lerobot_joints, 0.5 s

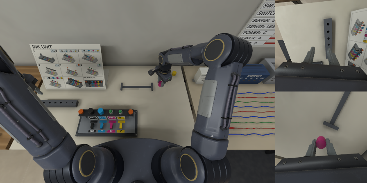R joints -5 52 0 85 -28 49 -93, 539 -153 872, 0 -1 -100, 88 47 -1, 28. L joints 5 29 -51 89 11 56 26, 379 526 973, 0 0 -100, 98 -18 0, 38. Torso joints 543. Base. Head 0 57. Camera 43 1 1546, 54 0 -84, 0 -100 0
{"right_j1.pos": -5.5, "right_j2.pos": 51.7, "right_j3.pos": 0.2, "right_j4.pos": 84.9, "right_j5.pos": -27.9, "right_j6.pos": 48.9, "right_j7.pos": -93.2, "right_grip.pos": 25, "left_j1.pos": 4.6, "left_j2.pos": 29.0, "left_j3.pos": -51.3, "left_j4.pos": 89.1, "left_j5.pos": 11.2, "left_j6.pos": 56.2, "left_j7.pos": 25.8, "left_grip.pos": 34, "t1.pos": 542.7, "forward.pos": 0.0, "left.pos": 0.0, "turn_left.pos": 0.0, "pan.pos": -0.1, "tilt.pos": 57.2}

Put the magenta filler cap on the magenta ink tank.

{"right_j1.pos": -17.1, "right_j2.pos": 47.5, "right_j3.pos": 4.4, "right_j4.pos": 96.2, "right_j5.pos": -30.8, "right_j6.pos": 48.0, "right_j7.pos": -94.9, "right_grip.pos": 0, "left_j1.pos": 4.6, "left_j2.pos": 29.1, "left_j3.pos": -51.3, "left_j4.pos": 89.1, "left_j5.pos": 11.3, "left_j6.pos": 56.2, "left_j7.pos": 25.8, "left_grip.pos": 34, "t1.pos": 543.0, "forward.pos": 0.0, "left.pos": 0.0, "turn_left.pos": 0.0, "pan.pos": -0.1, "tilt.pos": 57.2}
